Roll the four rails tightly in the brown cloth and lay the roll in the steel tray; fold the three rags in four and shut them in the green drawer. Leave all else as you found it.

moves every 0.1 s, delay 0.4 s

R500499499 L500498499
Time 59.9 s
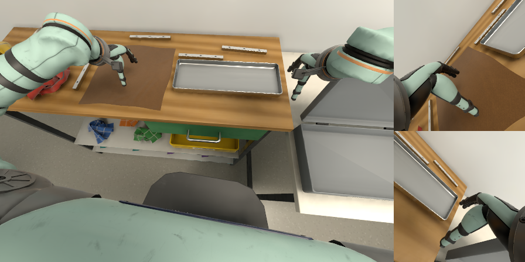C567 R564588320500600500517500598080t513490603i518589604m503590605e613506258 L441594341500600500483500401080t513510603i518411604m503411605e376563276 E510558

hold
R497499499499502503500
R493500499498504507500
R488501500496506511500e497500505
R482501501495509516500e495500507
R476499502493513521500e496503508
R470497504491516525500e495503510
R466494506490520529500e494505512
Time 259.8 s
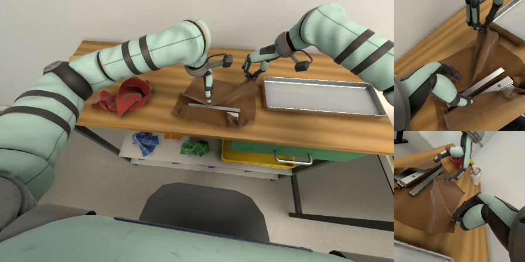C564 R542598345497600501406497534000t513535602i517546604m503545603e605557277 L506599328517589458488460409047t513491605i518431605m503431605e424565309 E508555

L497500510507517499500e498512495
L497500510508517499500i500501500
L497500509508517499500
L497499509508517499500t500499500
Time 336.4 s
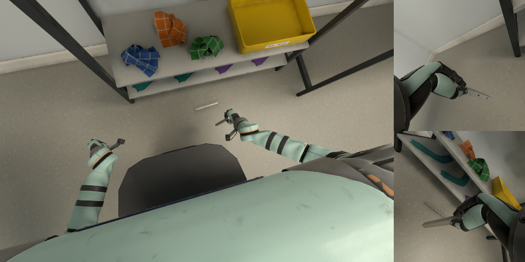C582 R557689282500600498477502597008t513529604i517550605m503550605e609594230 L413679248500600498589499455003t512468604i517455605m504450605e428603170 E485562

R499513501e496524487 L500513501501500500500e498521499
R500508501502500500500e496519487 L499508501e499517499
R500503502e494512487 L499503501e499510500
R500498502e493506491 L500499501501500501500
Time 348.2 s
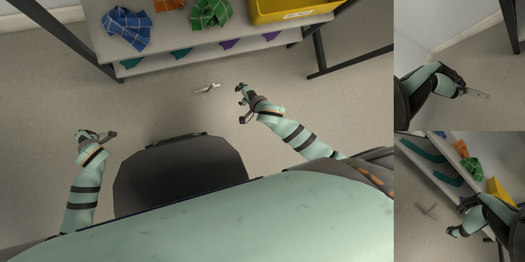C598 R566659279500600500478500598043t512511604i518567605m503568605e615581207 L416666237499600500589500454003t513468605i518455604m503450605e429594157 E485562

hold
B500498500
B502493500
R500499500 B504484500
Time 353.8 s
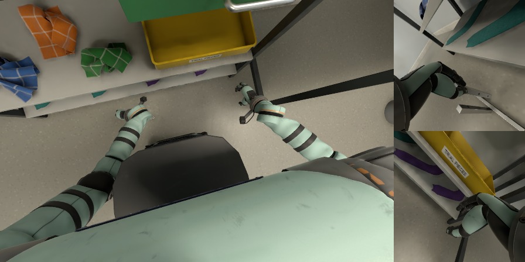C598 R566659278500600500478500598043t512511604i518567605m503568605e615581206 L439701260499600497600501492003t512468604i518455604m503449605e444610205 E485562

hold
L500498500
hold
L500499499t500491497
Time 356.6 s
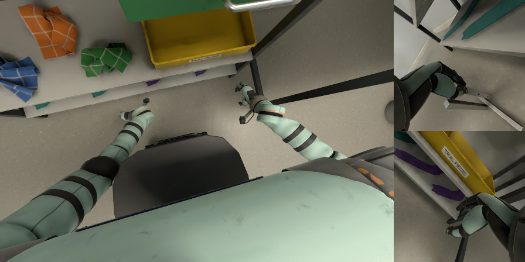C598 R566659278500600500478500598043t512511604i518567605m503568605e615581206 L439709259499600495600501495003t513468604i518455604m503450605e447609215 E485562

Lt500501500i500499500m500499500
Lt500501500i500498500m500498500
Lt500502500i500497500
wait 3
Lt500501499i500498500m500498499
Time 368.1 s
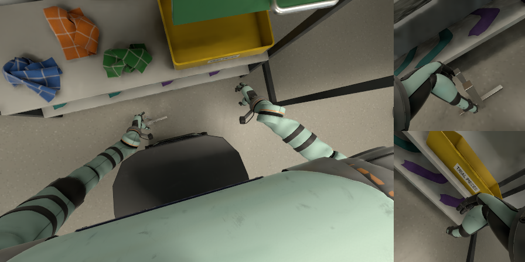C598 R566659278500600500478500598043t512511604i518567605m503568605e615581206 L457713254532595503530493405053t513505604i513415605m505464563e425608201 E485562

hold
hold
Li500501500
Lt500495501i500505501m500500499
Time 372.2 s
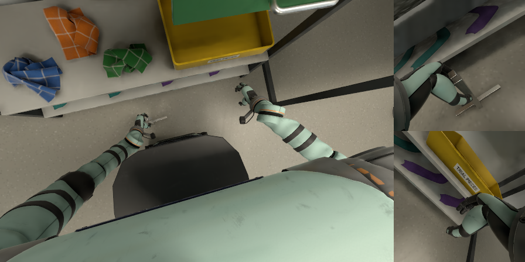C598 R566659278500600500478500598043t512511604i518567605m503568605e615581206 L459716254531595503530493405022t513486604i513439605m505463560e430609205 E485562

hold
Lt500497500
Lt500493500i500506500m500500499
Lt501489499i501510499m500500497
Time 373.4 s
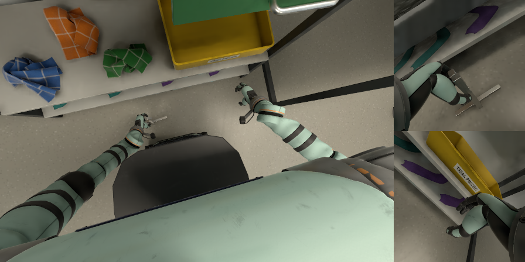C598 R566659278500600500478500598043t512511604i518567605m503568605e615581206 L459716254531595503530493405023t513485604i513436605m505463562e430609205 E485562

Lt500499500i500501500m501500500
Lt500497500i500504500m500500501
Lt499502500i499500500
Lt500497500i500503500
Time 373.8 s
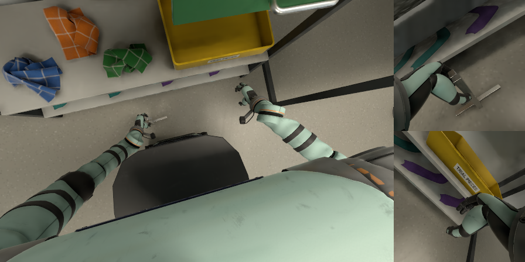C598 R566659278500600500478500598043t512511604i518567605m503568605e615581206 L459716254531595503530493405019t513482604i513439605m505463561e430609205 E485562

Lt501493499i501507499m500500498
Lt501489498i501511498m500500497
Lt500500501i500501500m500500501
Lt500501500m500500502
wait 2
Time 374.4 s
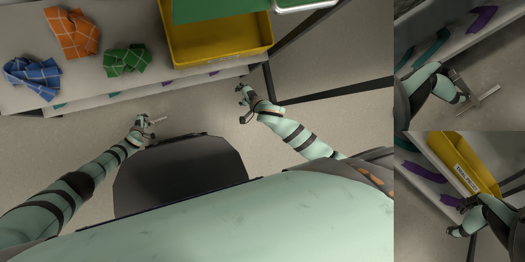C598 R566659278500600500478500598043t512511604i518567605m503568605e615581206 L459716254531595503530493405016t513481604i513440605m505463561e430609205 E485562

Lt501490498i501509498m500500499
Lt502479494i503520494m500500498
Lt503468488i504530487m500500497
Lt504466486i505533485m500500497
Lt503467486m500500497
Lm500500497
hold
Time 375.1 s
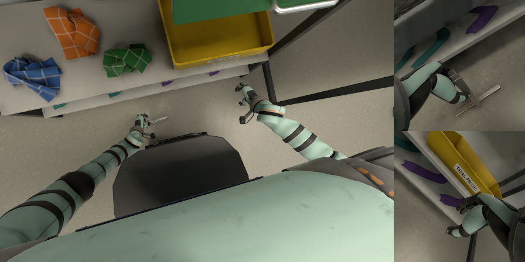C598 R566659278500600500478500598043t512511604i518567605m503568605e615581206 L459716254531595503530493405014t513480604i514441605m505464561e430609205 E485562

Lm500500497
hold
Lm500500498
Lm500499498
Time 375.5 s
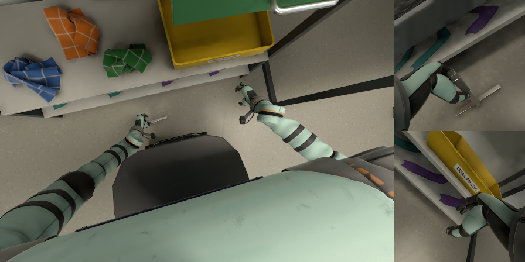C598 R566659278500600500478500598043t512511604i518567605m503568605e615581206 L459716254531595503530493405013t512479604i513442605m505463556e430609205 E485562

hold
hold
hold
Lm500500499
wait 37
L500498500
L500497500
L500496500
L500496500t505467486
L500495500
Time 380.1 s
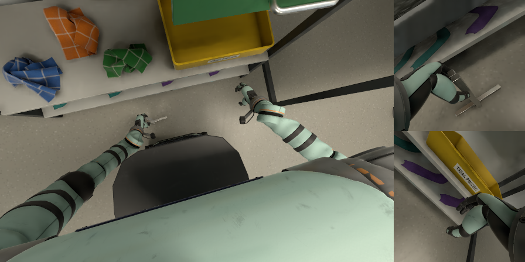C598 R566659278500600500478500598043t512511604i518567605m503568605e615581206 L459716254531595503530493405014t512479604i513442605m505462552e430609205 E485562

hold
L499494499
L499492499
L500491500
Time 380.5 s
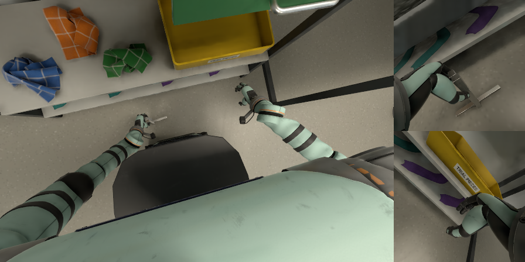C598 R566659278500600500478500598043t512511604i518567605m503568605e615581206 L459716254531595503530493405014t512479604i512442605m505462552e429609203 E485562

L500491500
L500492500
L500492500
L500492500
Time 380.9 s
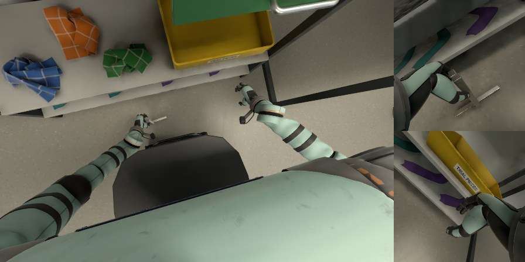C598 R566659278500600500478500598043t512511604i518567605m503568605e615581206 L459714254531595503530493405014t512479604i512442605m505462552e428608202 E485562

L500492500
hold
L499496499
hold
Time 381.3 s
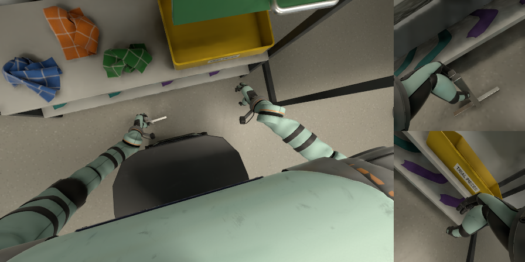C598 R566659278500600500478500598043t512511604i518567605m503568605e615581206 L459711254531595503530493405014t512479604i512442605m505462552e425608199 E485562

hold
hold
hold
hold
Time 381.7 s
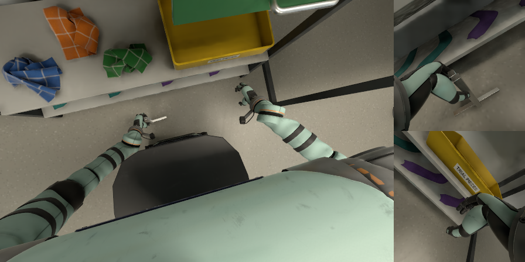C598 R566659278500600500478500598043t512511604i518567605m503568605e615581206 L459710254531595503530493405014t512479604i512442605m505462552e424607199 E485562

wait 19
L500495500
L501492500
L501491500
L501491500
L501491500
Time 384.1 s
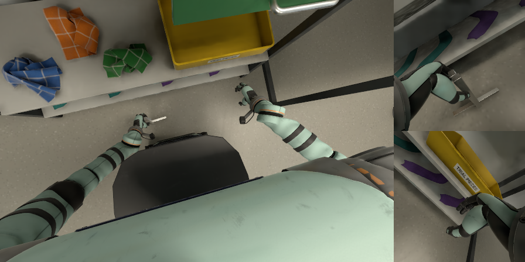C598 R566659278500600500478500598043t512511604i518567605m503568605e615581206 L459710254531595503530493405014t512479604i512442605m505462552e424607199 E485562

L501491500
L502491500
L501490500
L501490501e492498502
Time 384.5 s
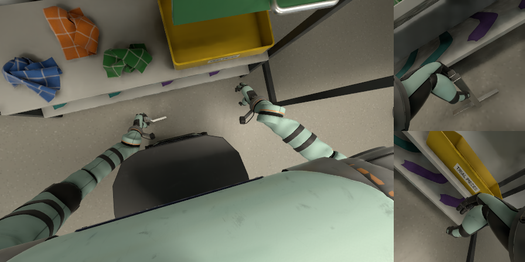C598 R566659278500600500478500598043t512511604i518567605m503568605e615581206 L460708254531595503530493405014t512479604i512442605m505462552e422607198 E485562

L501491501
L501491501
L501491500t504467486
L501491500
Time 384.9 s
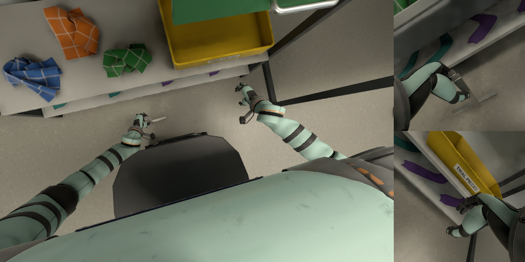C598 R566659278500600500478500598043t512511604i518567605m503568605e615581206 L461705254531595503530493405014t512479604i512442605m505462552e420606196 E485562

L501490500
L501490500
L501491500
L502491500
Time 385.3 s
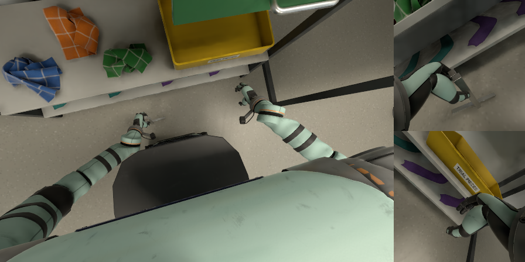C598 R566659278500600500478500598043t512511604i518567605m503568605e615581206 L461702255531595503530493405014t512479604i512442605m505462552e418605196 E485562

L501491500
L500493500
hold
hold
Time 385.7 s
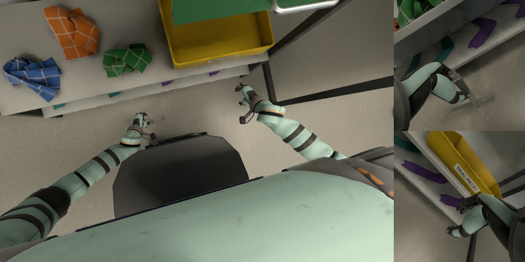C598 R566659278500600500478500598043t512511604i518567605m503568605e615581206 L462699255531595503530493405014t512479604i512442605m505462552e416605196 E485562

hold
hold
hold
hold
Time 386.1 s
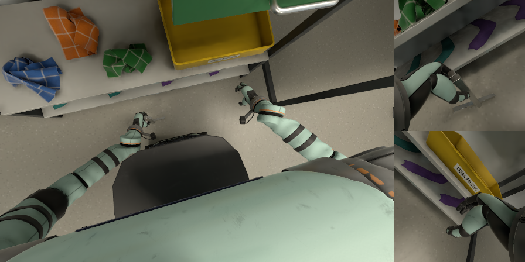C598 R566659278500600500478500598043t512511604i518567605m503568605e615581206 L462698255531595503530493405014t512479604i512442605m505462552e415604195 E485562

hold
hold
Lt505467486
hold
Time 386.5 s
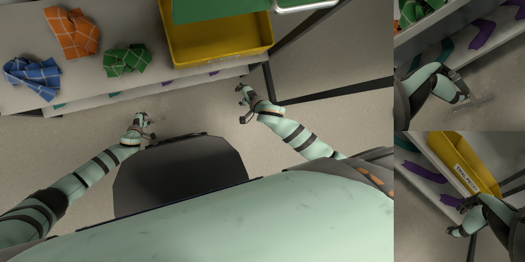C598 R566659278500600500478500598043t512511604i518567605m503568605e615581206 L462698255531595503530493405014t512479604i512442605m505462552e415604195 E485562

hold
hold
hold
hold
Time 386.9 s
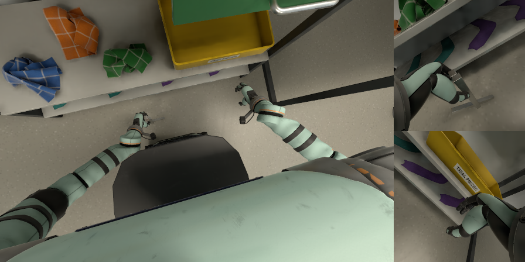C598 R566659278500600500478500598043t512511604i518567605m503568605e615581206 L462698255531595503530493405014t512479604i512442605m505462552e415604195 E485562

hold
hold
hold
hold
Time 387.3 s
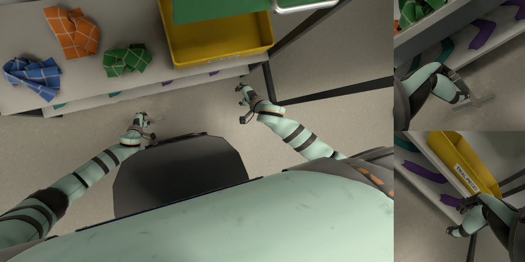C598 R566659278500600500478500598043t512511604i518567605m503568605e615581206 L462698255531595503530493405014t512479604i512442605m505462552e415604195 E485562

hold
hold
hold
hold
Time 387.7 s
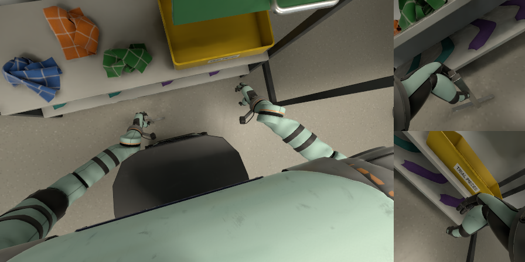C598 R566659278500600500478500598043t512511604i518567605m503568605e615581206 L462698255531595503530493405014t512479604i512442605m505462552e415604195 E485562

hold
hold
hold
hold
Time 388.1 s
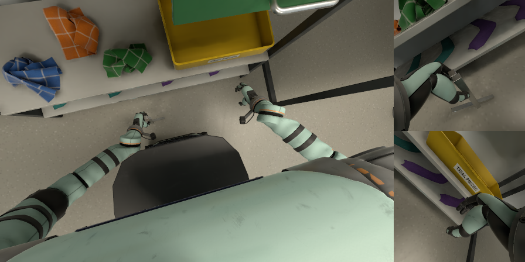C598 R566659278500600500478500598043t512511604i518567605m503568605e615581206 L462698255531595503530493405014t512479604i512442605m505462552e415604195 E485562

hold
R498499499 L500496500
R490502498499500504500 L500492500
R480506496498500507500 L500487499
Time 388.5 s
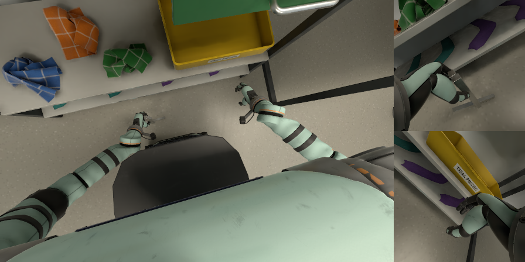C598 R566659278500600500478500598043t512511604i518567605m503568605e615581206 L462698255531595503530493405014t512479604i512442605m505462552e415604195 E485562

R472508494498499508500 L501483500
R467509494498499509500 L501480501
R465509493498499509500 L502479501t506467486e489495500
R465509492498499509500 L503479501e489495501
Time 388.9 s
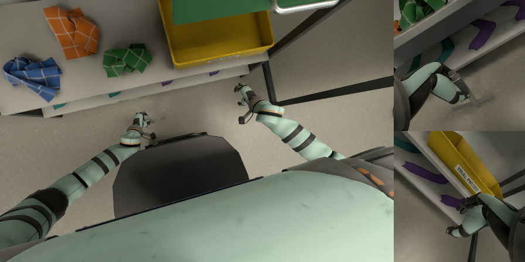C598 R563661278496600499478500598043t512511604i518567605m503568605e614583207 L462696255531595503530493405014t512479604i512442605m505462552e414604194 E485562

R465509492498498509500 L502479501
R465509492497498509500 L502479501
R466509493497499509500 L503479501
R466509493498499509500 L503479501t503467486
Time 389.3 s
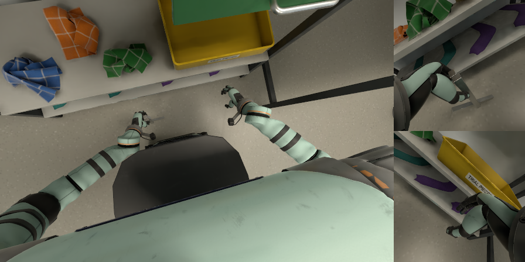C598 R550665275485599496477500597043t512511604i518567605m503568605e609588207 L463690255531595503530493405014t512479604i512442605m505462552e411602193 E485562

R465509493498499509500 L502479501
R465509492497498509500 L502479501
R466509492497498509500 L503479501e493496501
R466509493498499509500 L503478501e493496502
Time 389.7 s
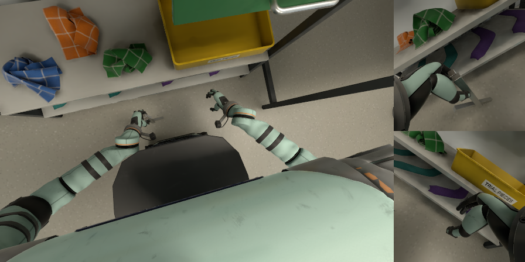C598 R532670272470595492475501597043t512511604i518567605m503568605e599596209 L465681256531595503530493405014t514479604i512442605m505462552e407600192 E485562

R465509493498499509500 L503478501
R465509493498499509500 L503479500
R466509492498498509500 L503479501
R466509493498498509500 L503479501
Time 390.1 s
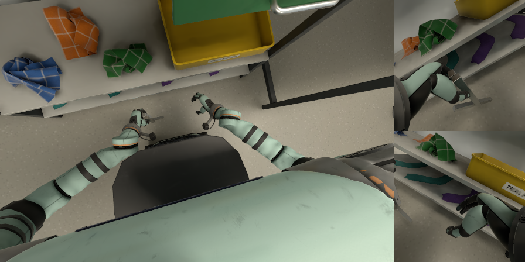C598 R518674269459590488473501596043t512511604i518567605m503568605e593600211 L466674256531595503530493405014t513478604i512442605m505462552e405599191 E485562

R466509493497499509500 L502479501
R467509493497499508500 L502480500e496498502
R477509494 L502485500
R487509496 L501490500
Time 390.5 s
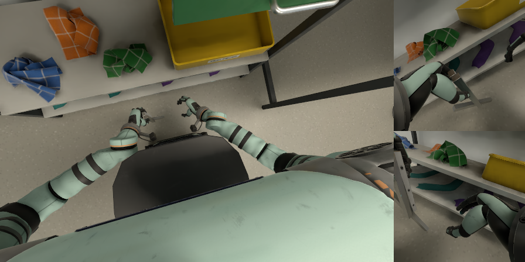C598 R502679266447584484471500596043t512511604i518567605m503568605e584604214 L467666257531595503530493405014t512478604i512442605m505462552e404598190 E485562

R491508497500500501500 L500492500
R493508497 L500492499
R496505498
L500496500
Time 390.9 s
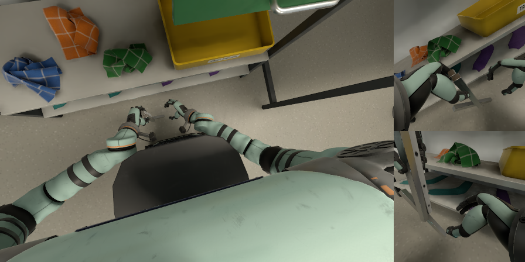C598 R489684263439577480469500595043t512511604i518567605m503568605e574608218 L468659257531595503530493405014t512478604i512442605m505462552e403597190 E485562

hold
hold
hold
hold
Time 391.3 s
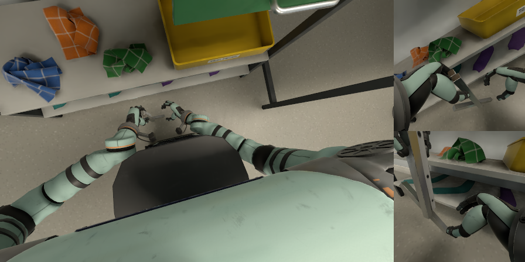C598 R485687262438576480469500595043t512511604i518567605m503568605e569609219 L468657257532595503530493405014t512478604i512442605m505462552e403597190 E485562

hold
hold
hold
hold
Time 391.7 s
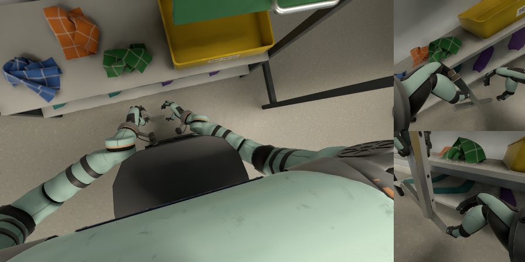C598 R485687262439576480469500595043t512511604i518567605m503568605e569609219 L468657257532595503530493405014t512478604i512442605m505462552e403597190 E485562

hold
hold
hold
hold
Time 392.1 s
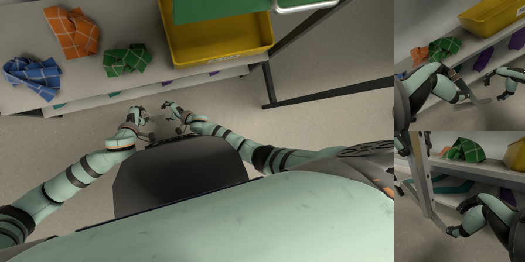C598 R485687262439576480469500595043t512511604i518567605m503568605e569609219 L468657257532595503530493405013t512478604i512442605m505462552e403597190 E485562

hold
hold
hold
hold
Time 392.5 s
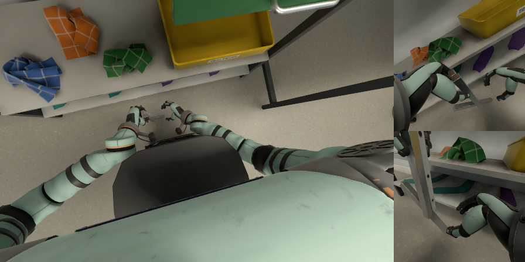C598 R485687262439576480469500595043t512511604i518567605m503568605e569609219 L468657257532595503530493405014t512478604i512442605m505462552e403597190 E485562

hold
hold
hold
hold
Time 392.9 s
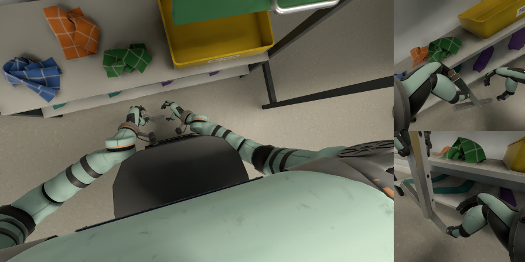C598 R485687262439576480469500595043t512511604i518567605m503568605e569609219 L468657257532595503530493405013t512478604i512442605m505462552e403597190 E485562

hold
hold
hold
hold
